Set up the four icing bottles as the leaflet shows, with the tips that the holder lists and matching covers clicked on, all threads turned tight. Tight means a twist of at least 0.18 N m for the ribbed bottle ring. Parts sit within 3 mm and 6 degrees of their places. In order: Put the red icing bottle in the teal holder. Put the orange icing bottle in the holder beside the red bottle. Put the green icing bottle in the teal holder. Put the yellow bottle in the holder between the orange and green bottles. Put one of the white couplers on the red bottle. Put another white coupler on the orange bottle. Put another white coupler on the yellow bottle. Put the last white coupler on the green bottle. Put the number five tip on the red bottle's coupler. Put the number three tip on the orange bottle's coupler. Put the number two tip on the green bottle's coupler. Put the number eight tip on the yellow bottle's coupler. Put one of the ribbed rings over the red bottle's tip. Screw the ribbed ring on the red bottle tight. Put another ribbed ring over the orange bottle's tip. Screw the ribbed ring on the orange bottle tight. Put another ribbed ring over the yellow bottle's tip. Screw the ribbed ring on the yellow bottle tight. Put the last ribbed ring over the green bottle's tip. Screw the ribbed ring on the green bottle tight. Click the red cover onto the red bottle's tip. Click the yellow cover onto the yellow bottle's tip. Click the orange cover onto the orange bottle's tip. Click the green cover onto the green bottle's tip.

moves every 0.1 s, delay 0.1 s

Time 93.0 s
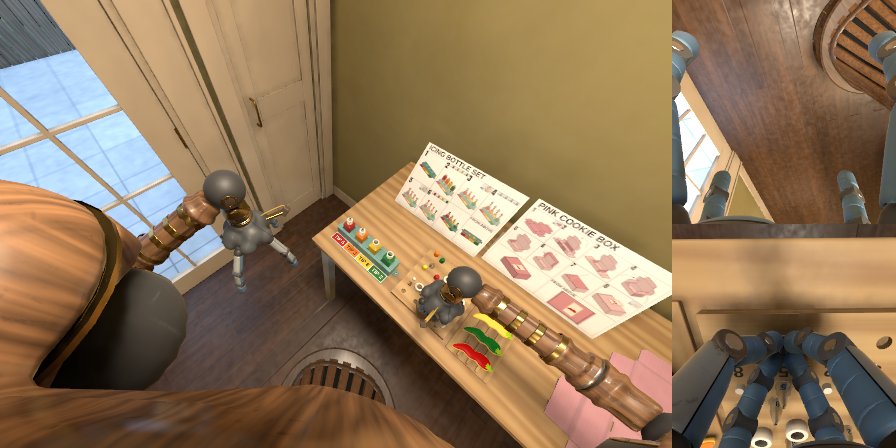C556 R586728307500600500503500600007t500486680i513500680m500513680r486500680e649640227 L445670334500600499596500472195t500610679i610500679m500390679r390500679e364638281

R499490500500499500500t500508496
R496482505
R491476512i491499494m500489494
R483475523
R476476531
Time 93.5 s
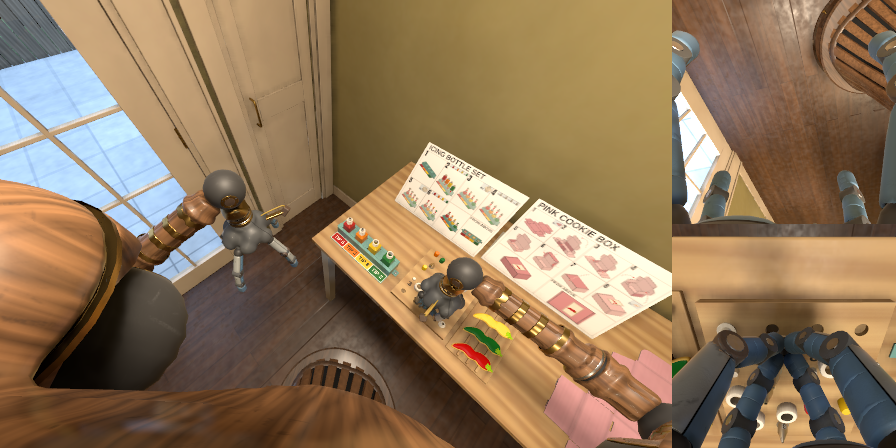C556 R582719312500600500502500600006t500487680i513500679m500513680r486500679e649639230 L445670334500600499596500472195t500610679i610500679m500390679r390500679e364638281

R473478536
R472480538e483506548
R472480538501500500500e482503548
R472480537e480501547
R472480537e479499546
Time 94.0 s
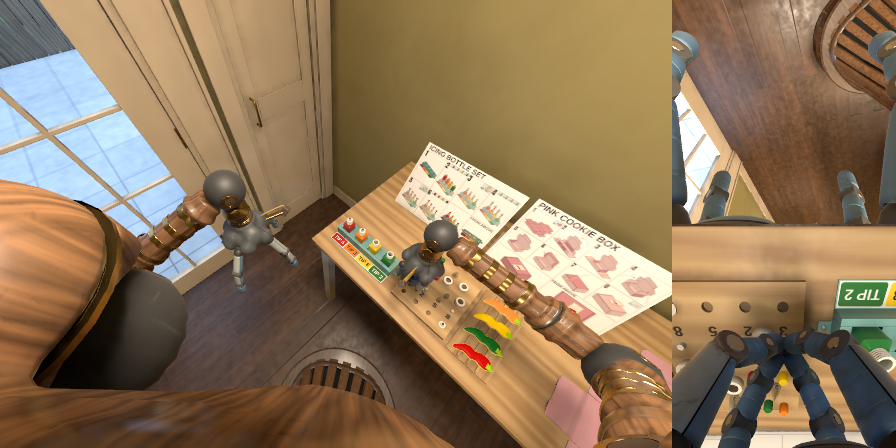C556 R567707332500600499502501600006t500487680i513500679m500513680r486500679e641643255 L445670334500600499596500472195t500610679i610500679m500390679r390500679e364638280

R472481538e478496546
R472485539e476493545
R471490539e475492543
R471495539e474491541
R473498538e474491537
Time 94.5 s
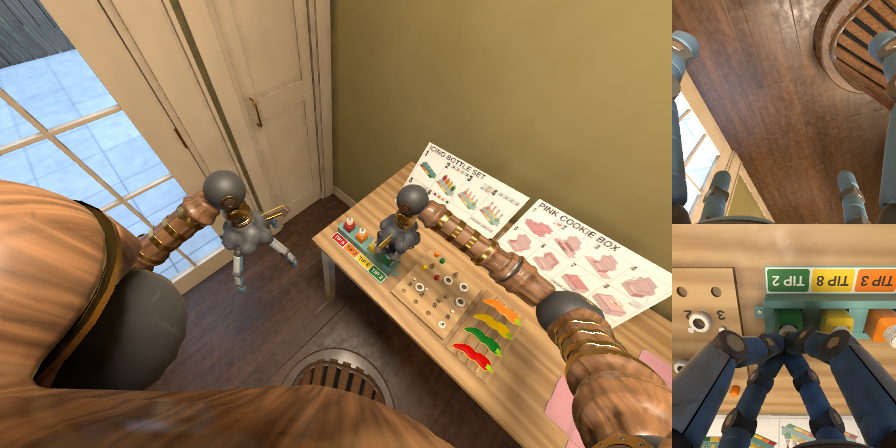C556 R551700354500600499502501600006t500487680i513500679m500513680r486500679e627641281 L445670333500600499596500472195t500610679i610500679m500390679r390500679e365638280

R478502532e477492529
R484507523e482495519
R492510513e490499509
R499509504
R502505500
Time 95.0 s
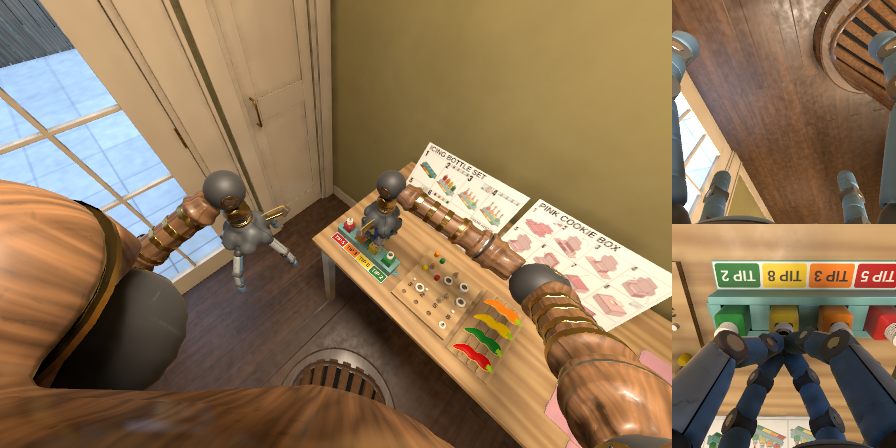C556 R541703367500600499502501600006t500487680i513500679m500513680r486500679e616637295 L445670333500600499596500472195t500610679i610500679m500390679r390500679e365638280

hold
hold
hold
Ri491500496m501489494r510500495
R501501499
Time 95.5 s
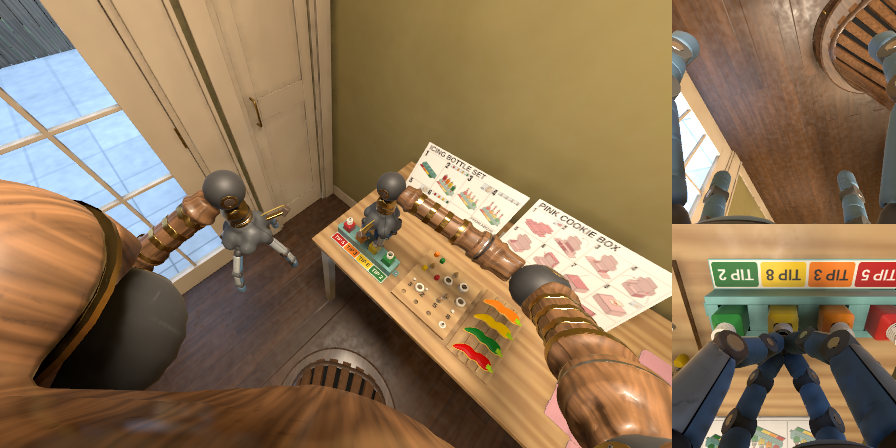C556 R541704368500600500502500600006t500487680i513500679m500513680r486500679e616638295 L445670333500600499596500472195t500610679i610500679m500390679r390500679e365638280

R501503499
R501504498
R501505498
R501505499
R501504499
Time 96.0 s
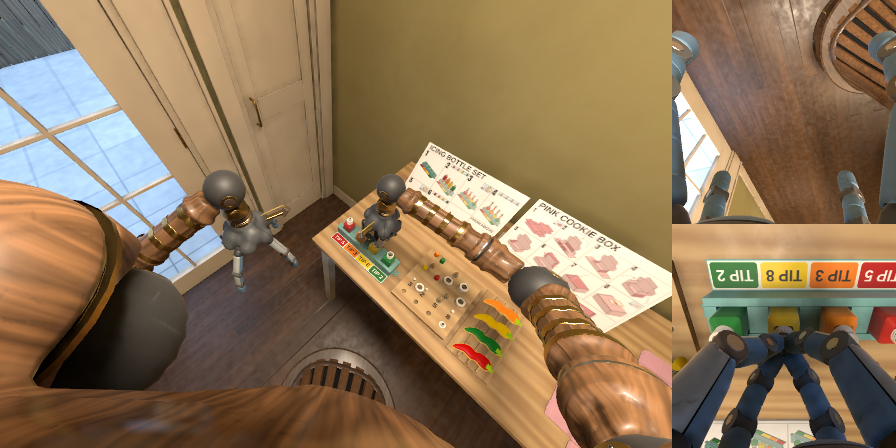C556 R541706368500600500502500600006t500487680i513500679m500513680r486500679e615638294 L445670333500600499596500472195t500610679i610500679m500390679r390500679e365638280

R501504499
R501505499
hold
R501499499
R501499499
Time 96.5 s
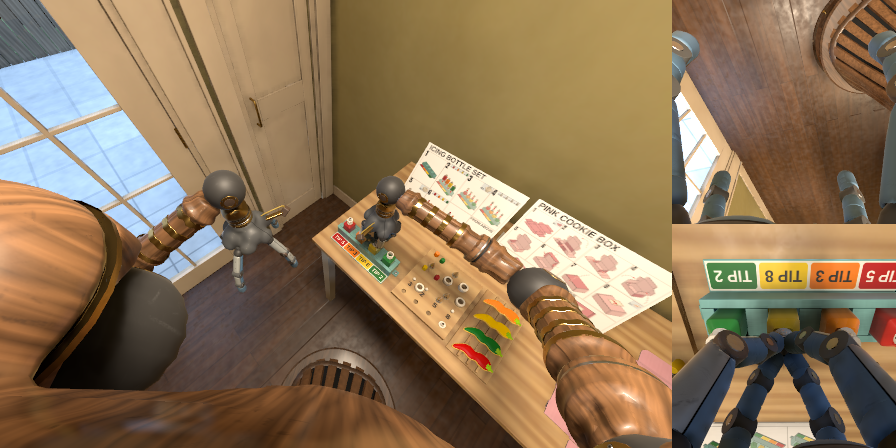C556 R541708368500600500502500600006t500487680i513500679m500513680r486500679e615639294 L445670333500600499596500472195t500610679i610500679m500390679r390500679e365638280

hold
hold
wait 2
Rt500504498i495500497m500495497r505500497
Rt500499500i499500500m500499500r500499500
Ri501500500m500501500r499500500
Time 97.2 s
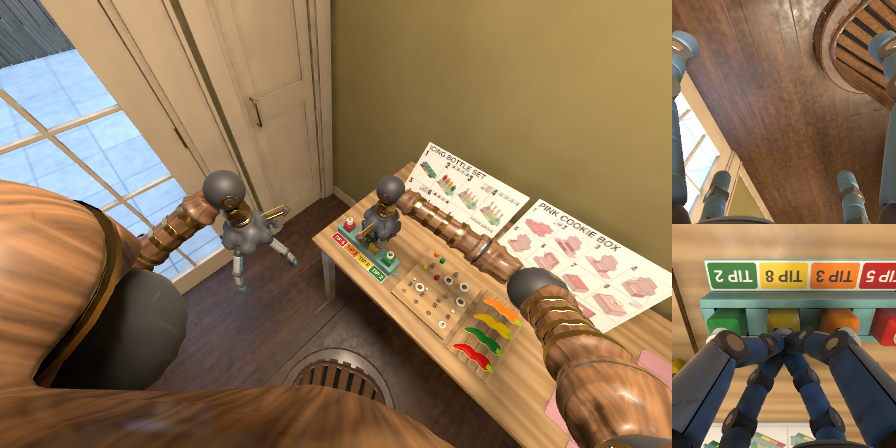C556 R541707368500600500502500600006t500487680i513500679m500513680r486500679e615639294 L445670333500600499596500472195t500610679i610500679m500390679r390500679e365638280

Rt500498500i502500500m500502500r498500500
R500500498500501500500t500498500i503500500m500503500r498500500
R500499498t500497500i503500500m500503500r497500500
R501495498t500492499i508500500m500509499r492500500
R503490497500499500500t500492499i508500500m500509499r492500500
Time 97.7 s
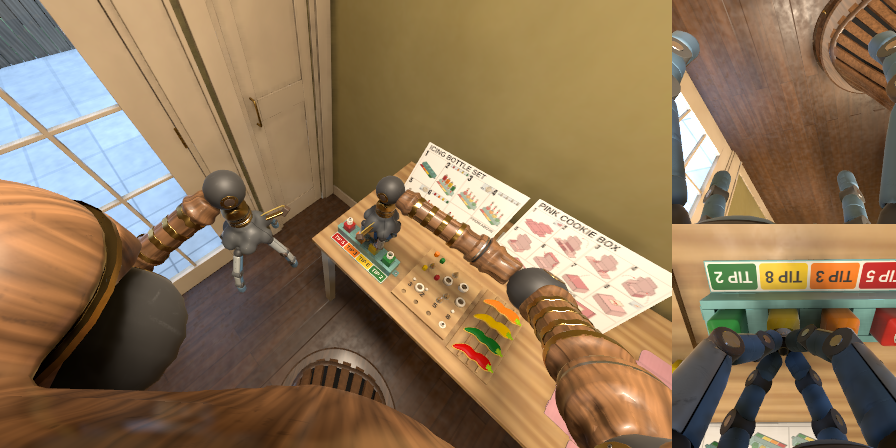C556 R541707368500600500503500600013t500483680i516500680m500516680r483500679e615639293 L445670333500600499596500472195t500610679i610500679m500390679r390500679e365638280

R508486490m500507499
R514485481i503500500r497500500
R522489470m500501500
R528495462e527506467
R531499458e528506462
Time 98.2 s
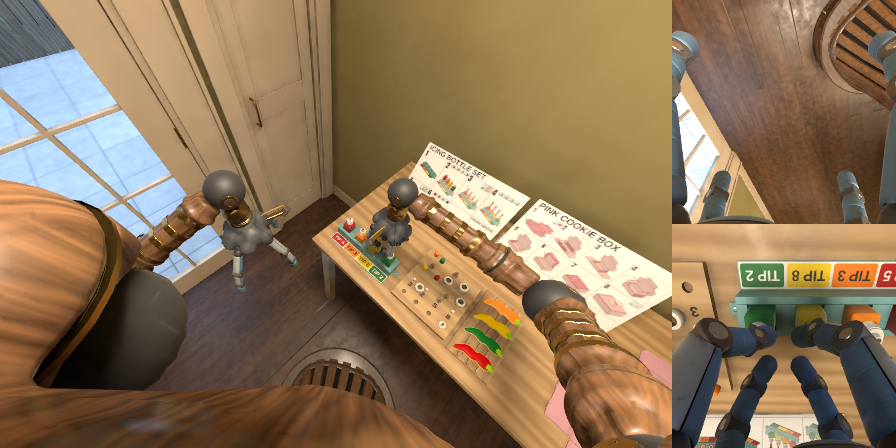C556 R549701358500600501502499600028t500476679i523500679m500524679r476500679e622640286 L445670333500600499596500472195t500610679i610500679m500390679r390500679e365638280

R531501458e526507459
R531505458e524506458
R531509458e524503456
R531512458e522501455
R531514459e521499454
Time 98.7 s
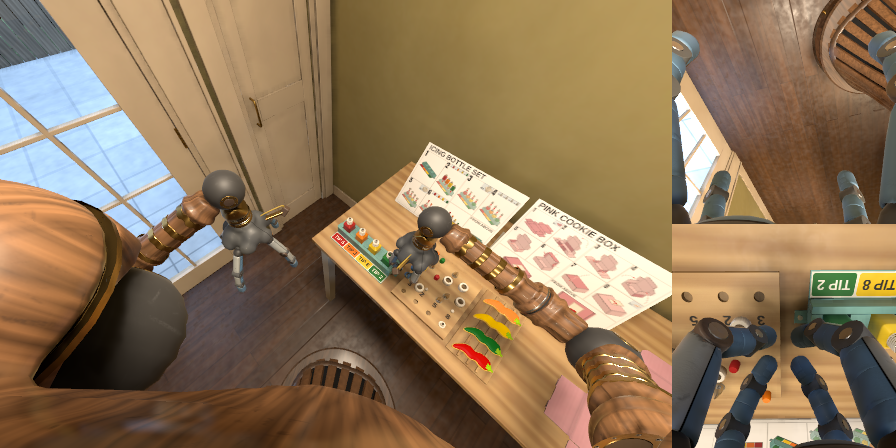C556 R566704335500600501502499600028t500476679i523500679m500524679r476500679e637644262 L445670333500600499596500472195t500610679i610500679m500390679r390500679e364638280

R531516459e520496454
R531516459e519493453
R530515459e518490453
R530515460e517487454
R529515461
